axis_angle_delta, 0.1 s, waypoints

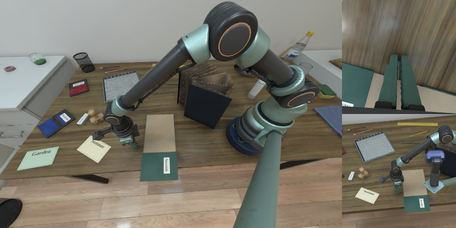R 282 423 13, 1 1 -100, 92 -39 0, 5. Camera 37 414 497, 46 -37 -81, -62 -78 0

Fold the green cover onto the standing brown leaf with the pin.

position: -0.7 -0.9 0.0; rotation: -0.63 0.40 0.67 0.6; gripper: 0.5
